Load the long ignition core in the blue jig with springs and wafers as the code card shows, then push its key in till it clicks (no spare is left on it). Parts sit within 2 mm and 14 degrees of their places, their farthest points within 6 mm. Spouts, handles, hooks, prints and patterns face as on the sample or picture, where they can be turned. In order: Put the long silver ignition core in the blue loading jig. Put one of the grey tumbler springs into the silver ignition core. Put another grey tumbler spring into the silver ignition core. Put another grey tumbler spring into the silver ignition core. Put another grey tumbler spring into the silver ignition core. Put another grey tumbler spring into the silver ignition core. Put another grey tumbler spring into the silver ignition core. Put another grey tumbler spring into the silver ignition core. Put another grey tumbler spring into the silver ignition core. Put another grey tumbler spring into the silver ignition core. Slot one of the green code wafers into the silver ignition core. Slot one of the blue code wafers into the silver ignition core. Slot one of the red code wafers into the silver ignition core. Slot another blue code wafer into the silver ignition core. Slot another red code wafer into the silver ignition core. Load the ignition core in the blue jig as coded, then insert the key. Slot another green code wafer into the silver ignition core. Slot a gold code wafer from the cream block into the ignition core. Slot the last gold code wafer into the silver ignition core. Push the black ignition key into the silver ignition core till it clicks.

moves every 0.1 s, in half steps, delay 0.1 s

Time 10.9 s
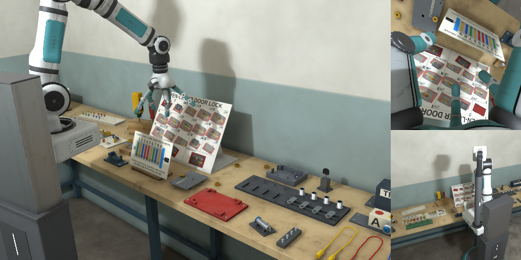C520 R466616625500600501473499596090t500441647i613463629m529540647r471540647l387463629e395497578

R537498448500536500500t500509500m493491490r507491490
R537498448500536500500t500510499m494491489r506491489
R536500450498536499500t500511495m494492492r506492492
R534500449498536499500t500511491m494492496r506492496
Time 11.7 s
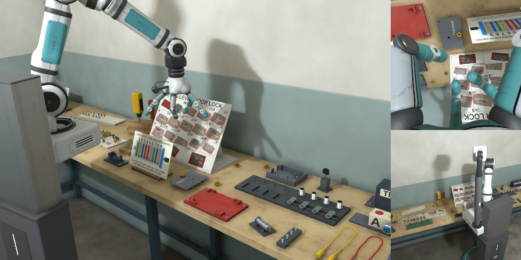C520 R481616603499600500527500596042t500467635i613463629m516522633r484522633l387463629e401498575

R532500453499536497500t500497502i500500501m499498499r501498499l500500501
R532500453501536498500t500494501m499499500r501499500
R531498452500536500500t500498499
R532498453498536499500t500505498
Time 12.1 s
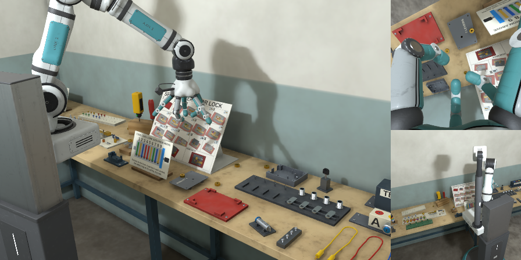C520 R489616593500600500552500585037t500469635i613463629m514520633r486520633l387463629e405499573

R532500453498536499500t500504499
R532498453500536500500t500504499
R530498454500536500500m500499499r500499499
R532498455500536500500t500503500m500500499r500500499
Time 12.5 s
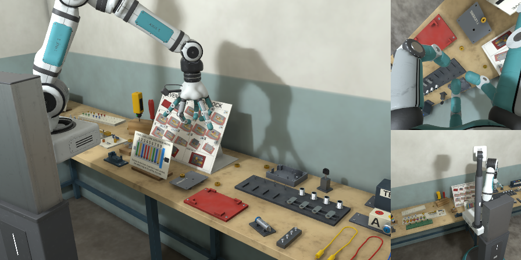C520 R496616583500600500574500568034t500473633i613463629m514519633r486520633l387463629e410501571

R532498453500536500500
R532500453498536499500t500501500m500501500
R531500452498536499500r500500501
R531498452500536500500
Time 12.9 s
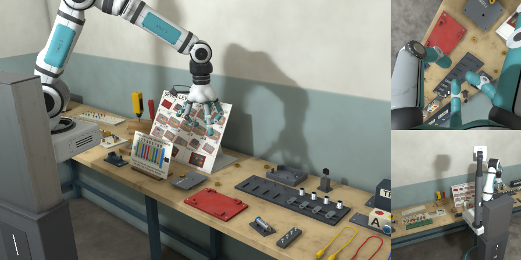C520 R503616573499600500589500545032t500476633i613463629m514519632r486520632l387463629e415503568

R532498453501536498500
R532500453499536497500
R532500453498536499500
R532500453500536500500
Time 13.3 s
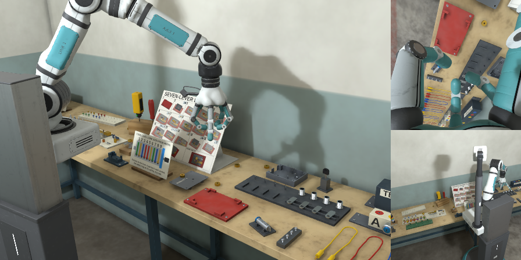C520 R510616564500600500597500522032t500476633i613463629m514520632r486520633l387463629e421506565

R532504453500536500500
R533508451500536500500
R533512451500536500500
R531518452499536497500
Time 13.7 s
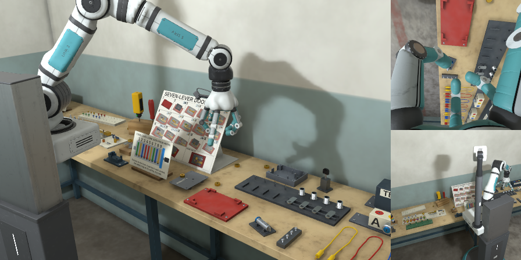C520 R518617552499600500600501492032t500476633i613463629m514520632r486520633l387463629e427511561

R530524454499536497500
R529532456500536500500
R528538458500534500500
R528544459498536499500
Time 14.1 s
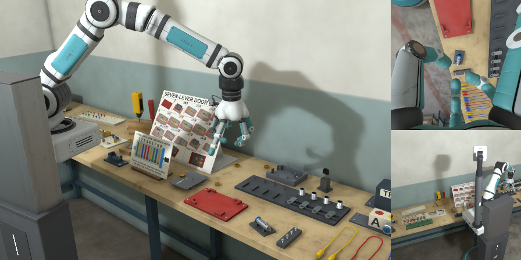C520 R526623542499600501594501465032t500476633i613463629m514520632r486520633l387463629e435517556

R524548462498536499500
R522556468499536497500
R518564471501536498500
R517570475500536500500
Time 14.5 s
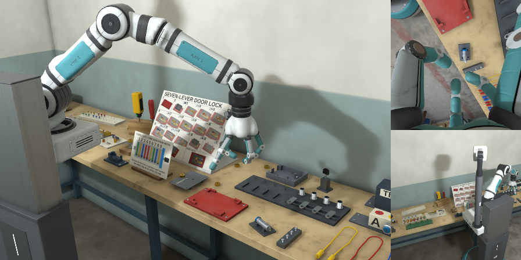C520 R532634533499600500581500441032t500476633i613463629m514520632r486520633l387463629e443525552

R514574477498534499500
R512572481499532497500
R509566482501528498500
R508556486500524500500
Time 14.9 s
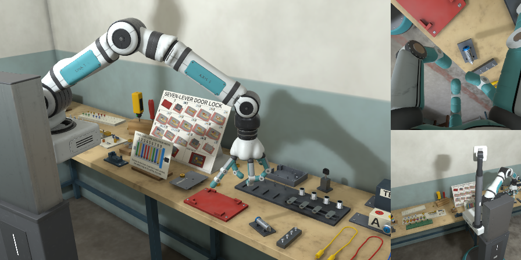C520 R535650528500600500563500422032t500476633i613463629m514520632r486520633l387463629e450536549

R506546490498518499500
R503534493499512497500
R500524494501506498500
R500512496500502500500
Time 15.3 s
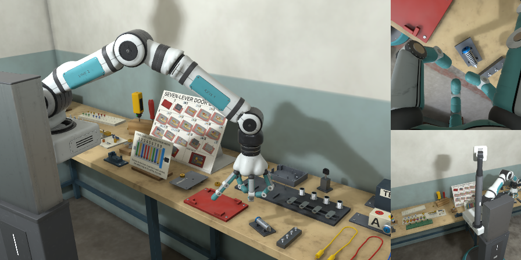C520 R537661526500600500551500414032t500476633i613463629m514520632r486520633l387463629e454543547

hold
hold
hold
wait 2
R496496500
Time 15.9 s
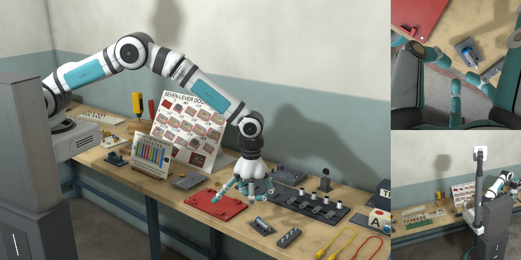C520 R537663525500600500550500413032t500476633i613463629m514520632r486520633l387463629e454545546

hold
R497496501
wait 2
R503508497500502500500t500498500m501501501r499502500
R509520495t500495500m503504501r497504500
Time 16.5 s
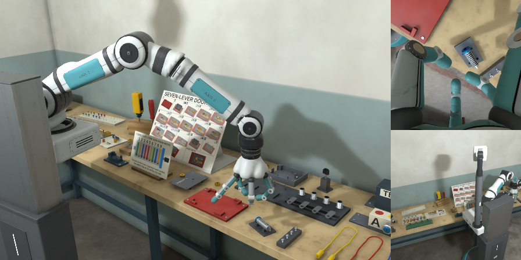C520 R537662525500600500550500413032t500476633i613463629m514520632r486520633l387463629e454545546

R516538493500504500500t500494500m504505500r496505500
R521548491501506498500
R521556491
R521556491
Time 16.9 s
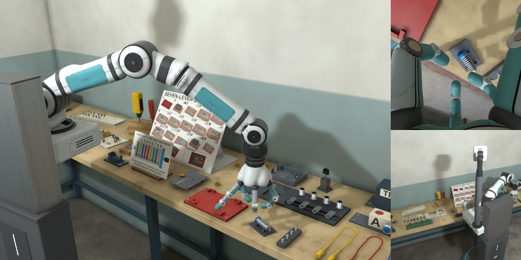C520 R540668524499600500548501412042t500470633i613463629m517523633r483523633l387463629e457553545

R513550495
R505540498
R501530498
R498522499
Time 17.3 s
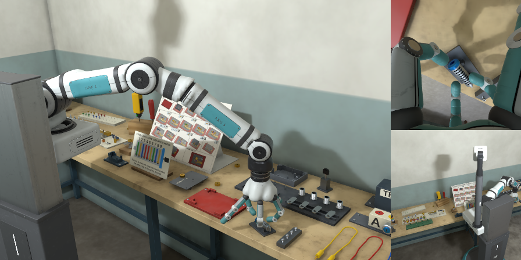C520 R544680523500600501547501412045t500469633i613463629m518525632r482525633l387463629e460564544

hold
hold
R497498501m499499500r501498499
R497498501500502500500t500503500m497496500r503496499
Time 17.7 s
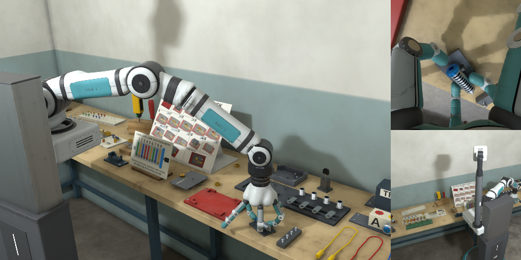C520 R544684522500600500547500412045t500469633i613463629m518525632r482525633l387463629e461567544

Rr503496500
Rm497496500r503496500
Rt500504500m500501500r500501500
Rt500505500
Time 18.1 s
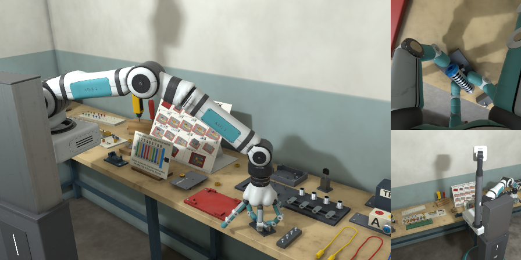C520 R544684523500600500546500411039t500472633i613463629m516522633r484521633l387463629e461567544

Rt500505500
Rt500504500m500501500
Rt500504500
Rt500504500
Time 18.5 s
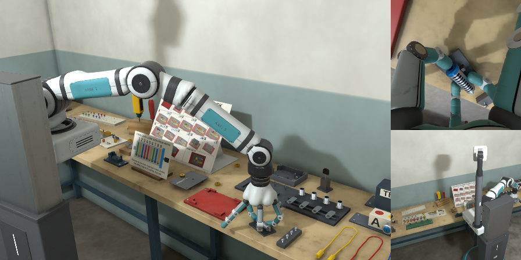C520 R544684523500600500546500411037t500478633i613463629m517523633r483523633l387463629e461567544

Rt500504500
Rt500504500
Rt500500499m499499500r501499500
Rt500500498i499500501m498497498r502497498l501500501
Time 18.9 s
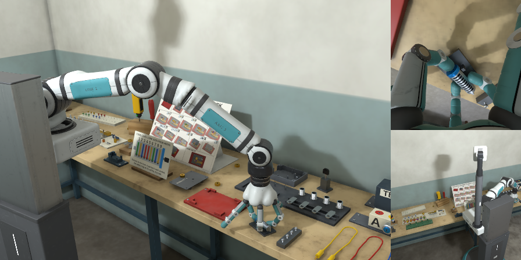C520 R544684523500600500546500411034t500482633i613463629m517523633r483523633l387463629e461567544

Rt500502497i496501503m497496497r503496497l504501503
Rt500504497i494502506m497496497r503496497l506502506
Ri494502505m497497498l506502505
Rt500503499i494502505r503498499l506502505
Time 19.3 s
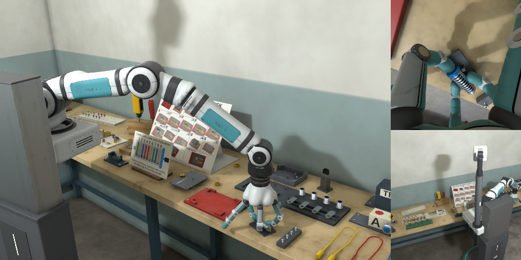C520 R544684523500600500546500411030t500483630i609464633m516521631r484520631l391464633e461567544

Ri494502505l506502505
Ri494502505m497498499l506502505
Ri494502504r504498499l506502504
Rt500502499i497501502l503501502
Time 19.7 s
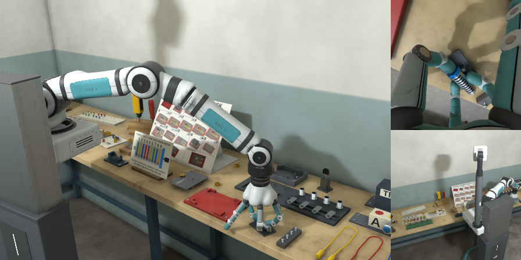C520 R544684523500600500546500411028t500485631i602466638m516520631r484520631l398466638e461567544

Rm496498499
Ri498501501l502501501
hold
Rt500503498i497501502l503501502
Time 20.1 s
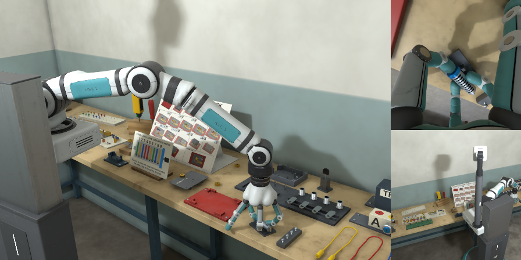C520 R544684523500600500546500411028t500485631i598468641m516520632r485520632l402468641e461567544

Ri497501502l503501502
R498496499r504498498
R498486499i499500500m496498498l501500500
R498470499
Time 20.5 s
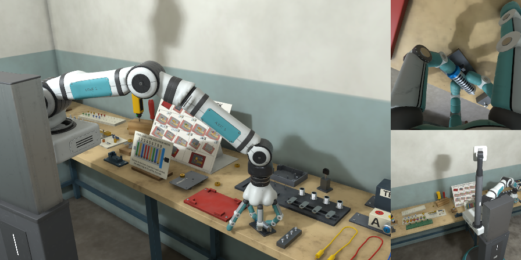C520 R544684522500600500546500411028t500485631i595469643m516520632r485520632l405469643e461567544

R494452500t500502499i499500500l501500500
R490440498500498500500i497501501l503501501
R488446497500486500500
R488460497500474500500i496501502l504501502
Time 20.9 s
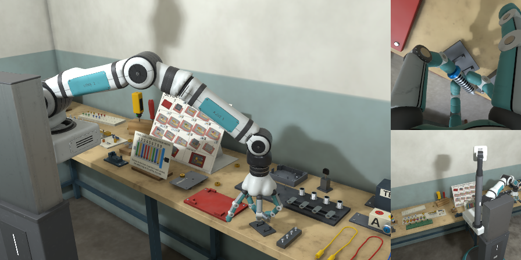C520 R543674522500600500548500412028t500485631i592470644m516520632r485520632l408470644e459559544

R487472499500466500500i497501501l503501501
R489476500500464500500m495498498
R487478499500464500500
R486482497500464500500
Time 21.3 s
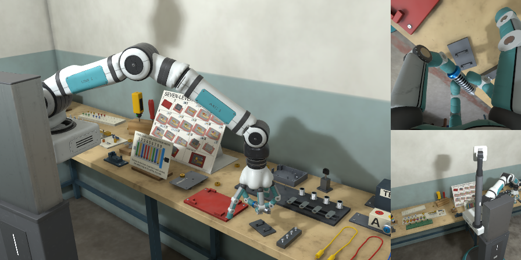C520 R541668522500600500568500427028t500485631i589471645m515520632r484520632l411471645e457553544

R484484496500464500500
R484486498500466500500r505498498
R484488498500466500500
R482490497500464500500
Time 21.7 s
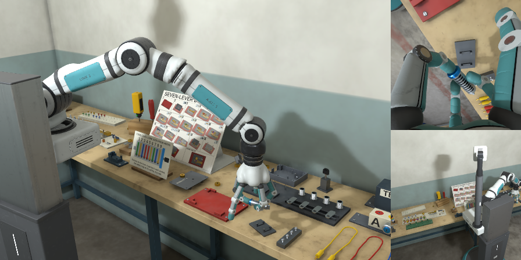C520 R538666521500600501585500447028t500485631i588471645m515520632r485520632l412471645e455549544

R482492497500464500500
R482492497500464500500
R484492496500466500500
R484494498500466500500
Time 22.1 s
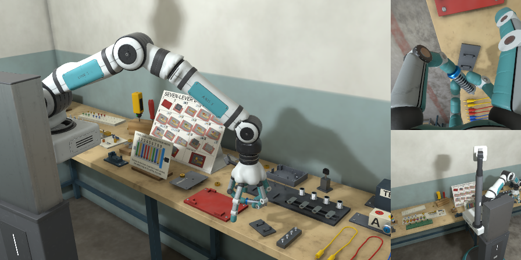C520 R535664520500600501596500473028t500485631i588471645m515520632r485520632l412471645e453545544

R484494498498464499500
R482494497498464499500
R484494498500466500500
R484496498500466500500
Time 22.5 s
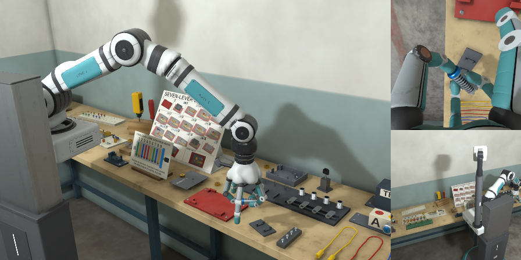C520 R532664520500600500600500496028t500485631i588471645m515520632r485520632l412471645e452542544

R484496496500464500500
R484496498500464500500
R484496498500464500500
R484496498500464500500m495498497
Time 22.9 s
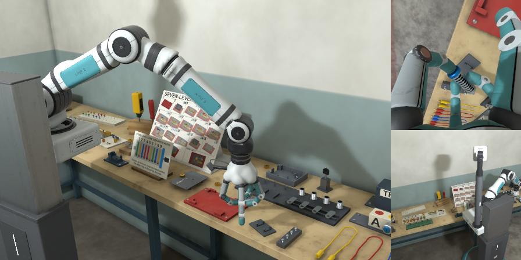C520 R528663519500600500597500526028t500485631i588471645m515520632r485520632l412471645e450540543

R484496498500464500500
R486498498500466500500
R484498498500466500500
R484498498500464500500
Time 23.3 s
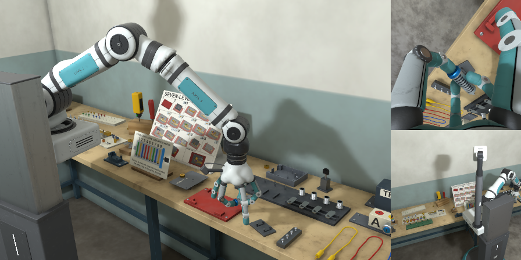C520 R525663518500600500586500550028t500485631i588471645m515520632r485520632l412471645e449538543

R484498498500464500500r506498497
R484498496500466500500m494499498
R484496496500466500500
R484498498500464500500
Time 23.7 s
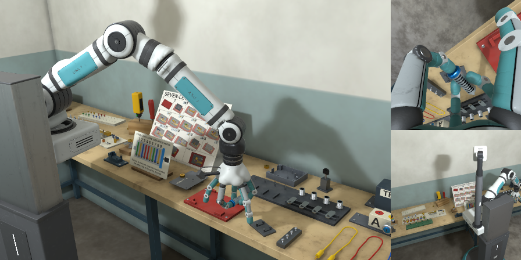C520 R522663518500600500570500572028t500485631i588471645m515520632r485520632l412471645e448536543

R486498498500464500500
R484498498500464500500
R484496498500464500500
R484496498501466498500t500501499
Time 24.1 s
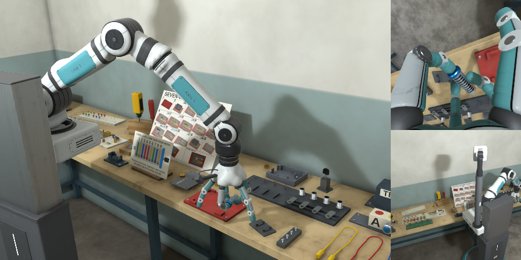C520 R519663517500600500548500588028t500485631i588471645m515520632r485520632l412471645e447534542

R484498498501466498500
R484498498500464500500
R484498498500464500500m494498497
R484498498500466500500r506499497
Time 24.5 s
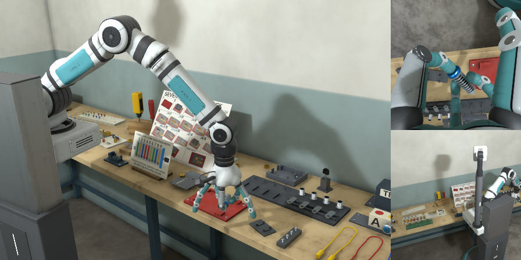C520 R516663516500600500523500597028t500485631i588471645m515520632r485520632l412471645e445532542

R484496498500466500500
R484496498500464500500
R482498497500464500500
R482498497500464500500
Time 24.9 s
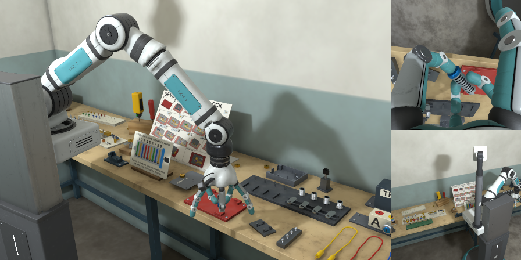C520 R513663516500600500496500600028t500485631i588471645m515520632r485520632l412471645e444530541

R482498497500464500500
R482498497500466500500
R482498497500466500500
R479498498500464500500
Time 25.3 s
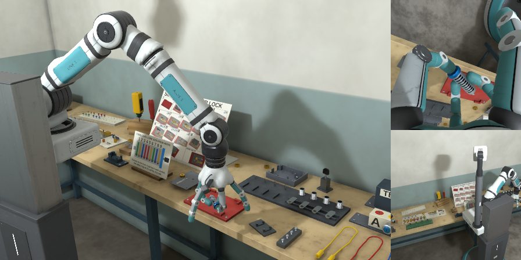C520 R509663515500600500470500595028t500485631i588471645m515520632r485520632l412471645e442529541

R480498496500464500500
R478498495500464500500t500501500
R478500495500466500500
R477500497500466500500
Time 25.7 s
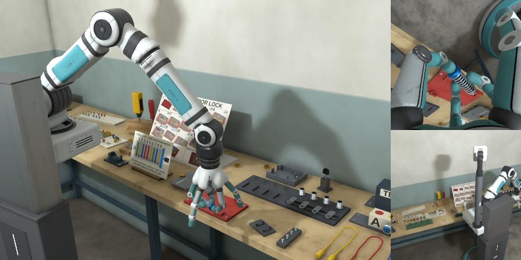C520 R505663514500600500445500583028t500485631i588471645m515520632r485520632l412471645e440527540

R476502496500468500500
R477504497500474500500
R486502498500484500500
hold
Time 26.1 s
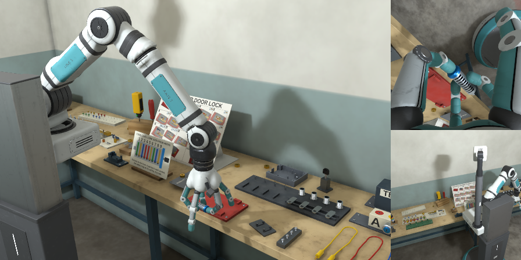C520 R501664513500600500429499571028t500485631i588471645m515520632r485520632l412471645e439526540

hold
hold
B500502500
B501506500
R497498501 B503513500
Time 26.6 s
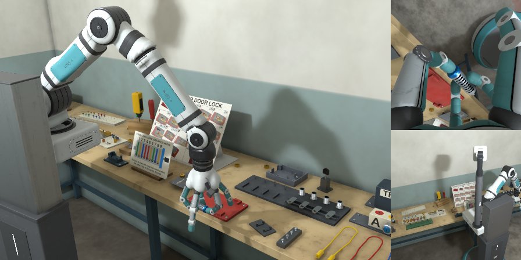C520 R500664513500600500428499569028t500485631i588471645m515520632r485520632l412471645e438525540

B505520500
B507527500
B509533499
B510539499
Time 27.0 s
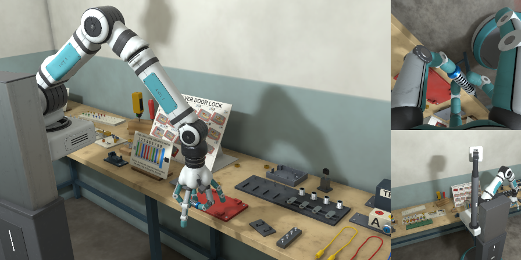C520 R493664520500600500428500569028t500485631i588471645m515520632r485520632l412471645e432525546

B511544500
B512549500
Rt500501499r507499498 B513554499
B515558499
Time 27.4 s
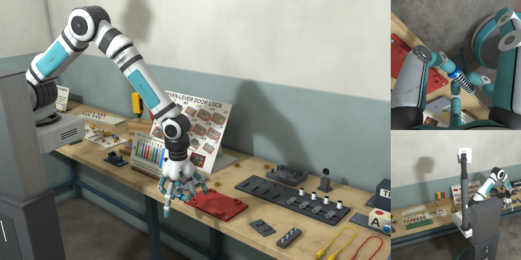C520 R479664535500600500428499569028t500485631i588471645m515520632r485520632l412471645e419525560

B516562500
B516565500
B516567499
B517569499
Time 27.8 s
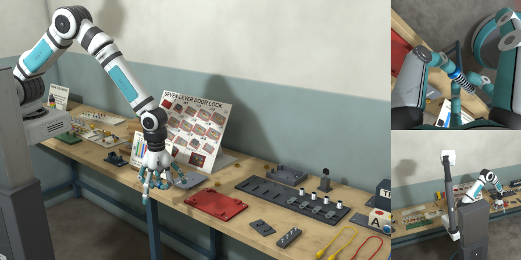C520 R460664556500600500428500569028t500485631i588471645m515520632r485520632l412471645e401525580

B518570499
B518571499
B518570499
B517569500
